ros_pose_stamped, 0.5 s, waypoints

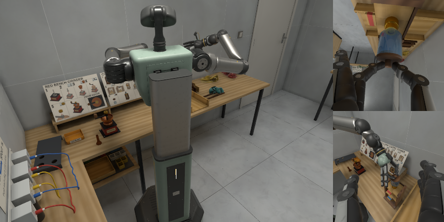R 522 -342 568, 51 79 -34, 85 -52 6, 126, tips 0 -75 145, 23 74 147, 0 74 147, -23 74 147. L 634 -235 379, 16 -69 -70, 97 24 -1, 11, tips 0 15 144, 23 -89 140, 0 -14 146, -23 -89 140. Base. Camera -975 297 997, 81 -26 -52, -32 -95 -3
right_pose: {position: {x: 0.5218, y: -0.3420, z: 0.5677}, orientation: {x: -0.707, y: -0.415, z: -0.511, w: 0.259}}
right_gripper: {position: 0.1261}
right_thumb: {thumb_x: 0.0000, thumb_y: -0.0753, thumb_z: 0.1451}
right_index: {index_x: 0.0230, index_y: 0.0737, index_z: 0.1467}
right_middle: {middle_x: 0.0000, middle_y: 0.0737, middle_z: 0.1467}
right_ring: {ring_x: -0.0230, ring_y: 0.0737, ring_z: 0.1467}
left_pose: {position: {x: 0.6345, y: -0.2349, z: 0.3794}, orientation: {x: 0.565, y: 0.729, z: -0.243, w: 0.300}}
left_gripper: {position: 0.0114}
left_thumb: {thumb_x: 0.0000, thumb_y: 0.0154, thumb_z: 0.1443}
left_index: {index_x: 0.0230, index_y: -0.0892, index_z: 0.1399}
left_middle: {middle_x: 0.0000, middle_y: -0.0137, middle_z: 0.1458}
left_ring: {ring_x: -0.0230, ring_y: -0.0893, ring_z: 0.1398}
base: {forward: 0.0000, left: 0.0000, turn_left: 0.000}

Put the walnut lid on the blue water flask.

right_pose: {position: {x: 0.5220, y: -0.3417, z: 0.5676}, orientation: {x: -0.706, y: -0.416, z: -0.511, w: 0.259}}
right_index: {index_x: 0.0230, index_y: 0.0736, index_z: 0.1468}
right_middle: {middle_x: 0.0000, middle_y: 0.0736, middle_z: 0.1468}
right_ring: {ring_x: -0.0230, ring_y: 0.0736, ring_z: 0.1468}
left_pose: {position: {x: 0.6350, y: -0.2343, z: 0.3822}, orientation: {x: 0.565, y: 0.729, z: -0.243, w: 0.300}}
left_gripper: {position: 0.0180}
left_thumb: {thumb_x: 0.0000, thumb_y: 0.0204, thumb_z: 0.1445}
left_index: {index_x: 0.0230, index_y: -0.0897, index_z: 0.1392}
left_middle: {middle_x: 0.0000, middle_y: -0.0185, middle_z: 0.1463}
left_ring: {ring_x: -0.0230, ring_y: -0.0899, ring_z: 0.1396}
base: {forward: 0.0001, left: -0.0005, turn_left: 0.000}
